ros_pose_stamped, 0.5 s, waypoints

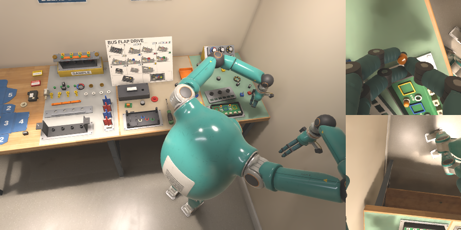R 290 -301 245, 0 0 -100, -93 36 0, 126, tips 0 -75 146, 12 74 147, -12 74 147. L 491 26 92, 9 0 -100, -86 -50 -8, 0, tips 0 10 145, 12 -12 147, -12 -2 144. Base. Camera -530 -185 1217, 43 35 -83, 72 -68 8
right_pose: {position: {x: 0.2903, y: -0.3006, z: 0.2450}, orientation: {x: 0.565, y: -0.825, z: 0.000, w: 0.002}}
right_gripper: {position: 0.1261}
right_thumb: {thumb_x: 0.0000, thumb_y: -0.0749, thumb_z: 0.1456}
right_index: {index_x: 0.0115, index_y: 0.0736, index_z: 0.1467}
right_middle: {middle_x: -0.0115, middle_y: 0.0736, middle_z: 0.1467}
left_pose: {position: {x: 0.4915, y: 0.0264, z: 0.0920}, orientation: {x: -0.865, y: 0.500, z: -0.037, w: 0.023}}
left_gripper: {position: 0.0000}
left_thumb: {thumb_x: 0.0000, thumb_y: 0.0097, thumb_z: 0.1446}
left_index: {index_x: 0.0115, index_y: -0.0115, index_z: 0.1469}
left_middle: {middle_x: -0.0115, middle_y: -0.0021, middle_z: 0.1442}
base: {forward: 0.0000, left: 0.0000, turn_left: 0.000}

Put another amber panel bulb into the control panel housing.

right_pose: {position: {x: 0.2908, y: -0.3003, z: 0.2455}, orientation: {x: 0.563, y: -0.827, z: -0.001, w: -0.001}}
left_pose: {position: {x: 0.4118, y: 0.0789, z: 0.0934}, orientation: {x: -0.989, y: 0.142, z: -0.028, w: 0.039}}
left_thumb: {thumb_x: 0.0000, thumb_y: 0.0030, thumb_z: 0.1415}
left_index: {index_x: 0.0115, index_y: -0.0014, index_z: 0.1432}
left_middle: {middle_x: -0.0115, middle_y: -0.0025, middle_z: 0.1433}
base: {forward: -0.0004, left: -0.0001, turn_left: 0.000}
